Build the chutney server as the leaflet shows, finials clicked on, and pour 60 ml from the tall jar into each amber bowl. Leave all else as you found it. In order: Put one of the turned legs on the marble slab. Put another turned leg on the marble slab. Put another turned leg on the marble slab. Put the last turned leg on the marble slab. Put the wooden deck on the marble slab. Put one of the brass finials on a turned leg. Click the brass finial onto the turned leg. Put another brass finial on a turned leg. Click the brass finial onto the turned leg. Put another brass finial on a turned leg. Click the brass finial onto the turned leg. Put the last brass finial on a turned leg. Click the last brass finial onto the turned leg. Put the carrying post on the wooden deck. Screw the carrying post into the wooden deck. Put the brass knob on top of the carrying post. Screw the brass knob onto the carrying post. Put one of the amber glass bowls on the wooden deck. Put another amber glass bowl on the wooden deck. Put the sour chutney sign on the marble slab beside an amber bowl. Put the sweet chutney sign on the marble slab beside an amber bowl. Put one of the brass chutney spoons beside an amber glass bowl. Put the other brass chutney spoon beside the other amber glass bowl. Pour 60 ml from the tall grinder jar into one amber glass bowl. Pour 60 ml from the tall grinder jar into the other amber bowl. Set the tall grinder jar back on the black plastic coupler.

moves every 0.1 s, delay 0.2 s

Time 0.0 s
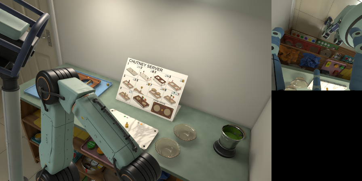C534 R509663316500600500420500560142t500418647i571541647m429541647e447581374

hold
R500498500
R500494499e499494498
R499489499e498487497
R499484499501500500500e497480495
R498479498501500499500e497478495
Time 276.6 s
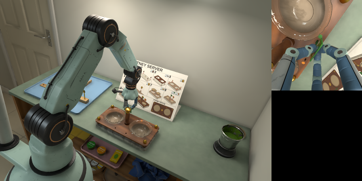C534 R502683474496600497551505586000t500491646i506505645m495505645e471556429

hold
hold
Rt500509496i491494495m509493494
Rt500502499i498499499m502498499
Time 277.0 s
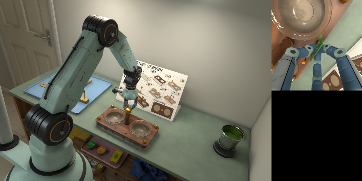C534 R502683474496600497551505586000t500491646i506505645m495505645e471556429

Rt500498500i501501500m499501500
Rt500497500i503502500m497502500
Rt500493500i506503500m494503500
Rt500488499i510504500m489505500
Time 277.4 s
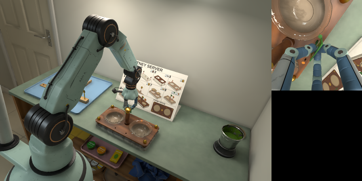C534 R502683474496600497551505586004t500489647i508506645m493506646e471556429

Rt500490500i509504501m490504501
Rt500494500i507503501m492503501
Rt500499500
Ri502501501
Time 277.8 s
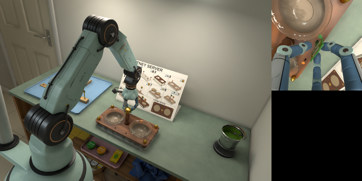C534 R502683474496600497551505586026t500478647i517511646m482511646e471556429

R500498500
R500492500
R500486500i501500500
R500483500
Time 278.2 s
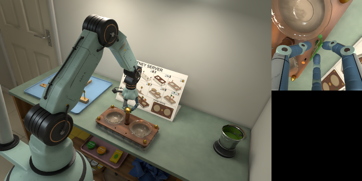C534 R502682474496600497551505586027t500478646i518511647m481511647e470555429

R498484501
R491484505
R481487509
R469489514
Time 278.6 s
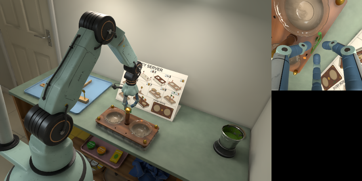C534 R501675475496600497551504586028t500478646i519511647m481511647e467551426

R458490519500499500500
R453492521
R452494522501499500500
R452496522501499500500
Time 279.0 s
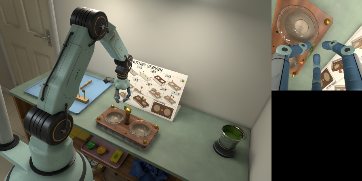C534 R482670484497600497550504586028t500478646i519511647m481511647e459549427

R453497521501499500500
R453498522501499500500
R452498522501499500500
R452498521501498500500
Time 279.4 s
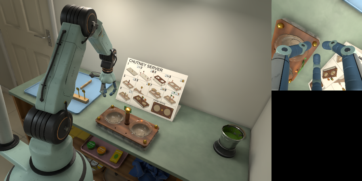C534 R464669493498600498549503587028t500478646i519511647m481511647e449549431

R452499522
R452500522500499500500
R452501522501499500500
R452502522501499500500
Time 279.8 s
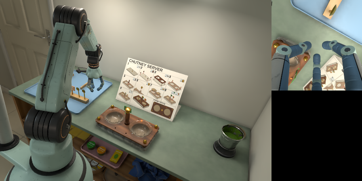C534 R441669504499600498547502588028t500478646i519511647m481511647e440552436

R452502521501499500500
R453504521501499500500
R453505522501499500500
R456508520501499500500
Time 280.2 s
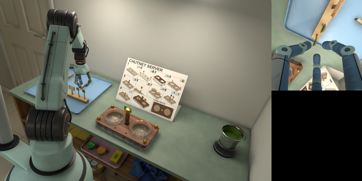C534 R423670513500600499546501589028t500478646i519511647m481511647e430557442

R462510517
R475511511
R486510507
R495505503
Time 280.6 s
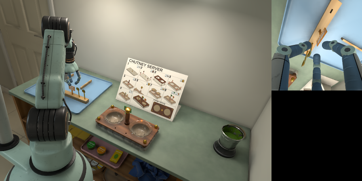C534 R407674520500600500546500589028t500478646i519511647m481511647e422565448

hold
hold
R502505502500499500500
R503511504
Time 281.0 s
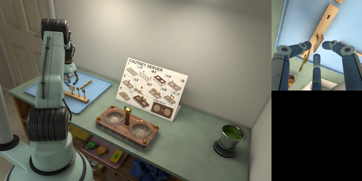C534 R406675521500600500545500589028t500478646i519511647m481511647e421567449

R503515504
R501515503
R500514501
R500512500
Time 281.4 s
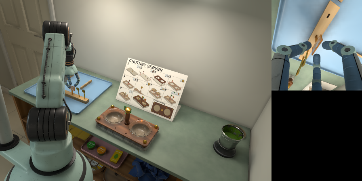C534 R407681523500600500545500589028t500478646i519511647m481511647e421570452

hold
R500502500
R500500500
hold
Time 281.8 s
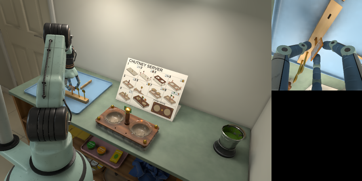C534 R407684523500600500545500589028t500478646i519511647m481511647e421572453

Rt500504500i496497500m504497500
hold
Rt500504500m504497500
Rt500504500i495498500m505497500
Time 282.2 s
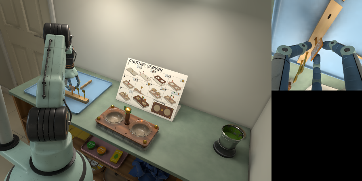C534 R407684523500600500545500589021t500481646i516509647m484509647e421572453

Rt500504500i496498500m505498500
Rt500504500i496498500m505498500
Rt500504500i495497500m505497500
Rt500504500m505497500
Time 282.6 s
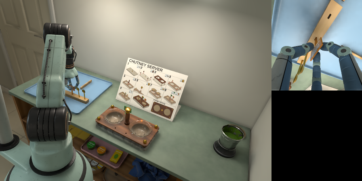C534 R407684523500600500545500589011t500486646i512507647m489506647e421572453

Rt500504500i495497500m505497500
Ri495497499m505497499
Rt500499500i495497499m501499499
Rt500503499i497498498m504497498
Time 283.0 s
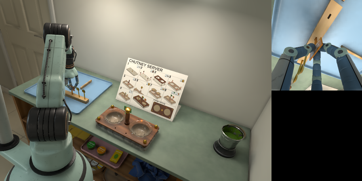C534 R407684523500600500545500589004t500488647i508505647m493505648e421572453

Rt500509496i492495495m510494494
Rt500514493i486491490m516491489
R500499500t500514493i484490489m517490488
R500494500m517489488
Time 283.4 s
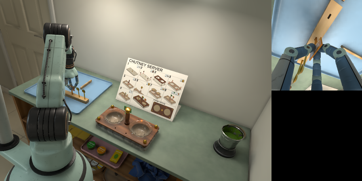C534 R407684523500600500545500589001t500490647i507504646m494504647e421572453

R500488500m516490489
R500484500
R500482500t500513493
R502477502
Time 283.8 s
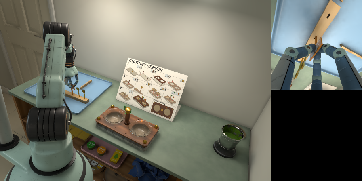C534 R407680523500600500545500589000t500490646i506504646m495504646e422570451

R505473502
R513466502
R522460499
R531462495500501500500
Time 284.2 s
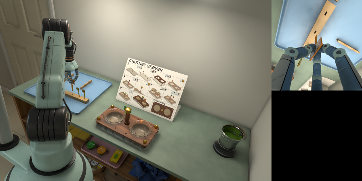C534 R409668523500600500545500589000t500490646i506504646m495504646e424564448

R538469490
R544475487
R546481485499501499500
R547487483
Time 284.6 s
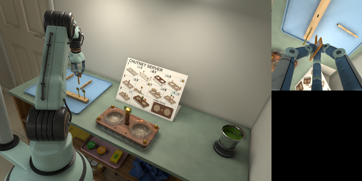C534 R425653519500600501545499589000t500490646i506504646m495504646e432555440

R547492481500501500500
R548495480500501500500
R548497480
R548500479499501499500
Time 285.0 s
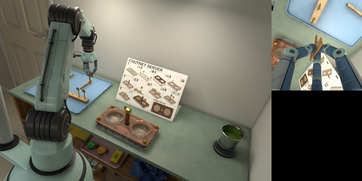C534 R448649509500600501547500588000t500490646i506504646m495504646e440548432

R548502478
R547504478500502500500
R546505478
R546506478
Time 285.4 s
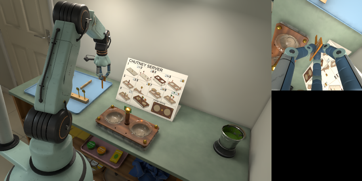C534 R468650499499600500549500587000t500490646i506504646m495504646e448545427

R546508478499501499500
R546509477
R545510476500501499500
R545511475
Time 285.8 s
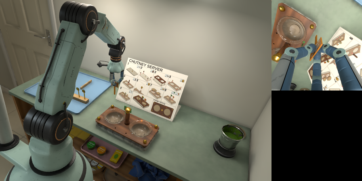C534 R486653490500600500550500587000t500490646i506504646m495504646e456545423

R544513475500501500500
R543514475
R543516475500501499500
R541517473
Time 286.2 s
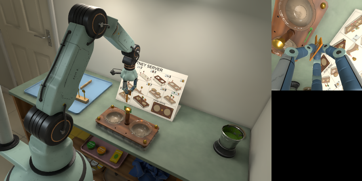C534 R507659477500600500551500586000t500490646i506504646m495504646e464546421

R536519473
R526519476
R517518480499501500500
R508515488
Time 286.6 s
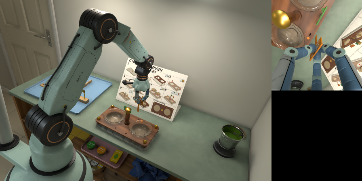C534 R520668466500600500551500586000t500490646i506504646m495504646e473549419

R502513495500500499500
R499508499
R499502500
hold
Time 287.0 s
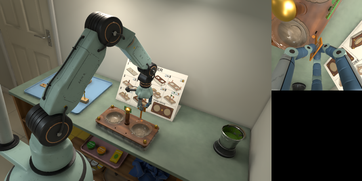C534 R522672464500600500552500586000t500490646i506504646m495504646e475551419

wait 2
R498501500
R496503500
R496504499
R496504499500499500500
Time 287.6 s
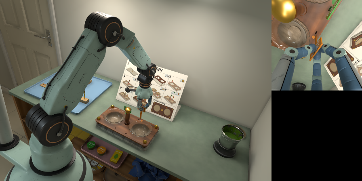C534 R521672464500600500552500586000t500490646i506504646m495504646e475551420

R498503500
R499503500
R500503500
R500504500
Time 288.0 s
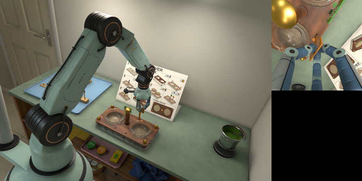C534 R520674464500600500551500586000t500490646i506504646m495504646e475551420

R500505500
R500500500
hold
R500500500
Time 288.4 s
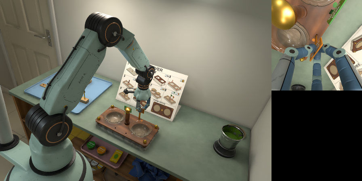C534 R520675464501600500551500586000t500490646i506504646m495504646e475551420

hold
hold
hold
hold
R500498500
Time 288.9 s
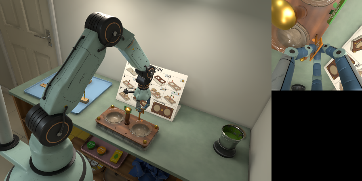C534 R520674464500600500551500586000t500490646i506504646m495504646e475551420

R500497500
R500497500
R500499500
R500501500
R500503500
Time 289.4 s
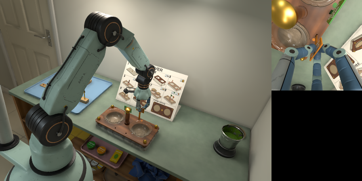C534 R520673464500600500551500586000t500490646i506504646m495504646e475551420

R500504500
R500504500
R500505500
R500506500
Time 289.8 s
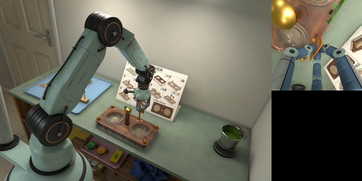C534 R520675464500600500551500586000t500490646i506504646m495504646e475551420

R500506500
R500506500
R500506500
R500505500
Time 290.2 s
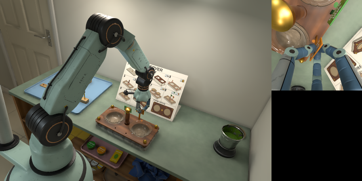C534 R520677464500600500551500586000t500490646i506504646m495504646e476553421

R500505500
R500506500
R500506500
R500506500
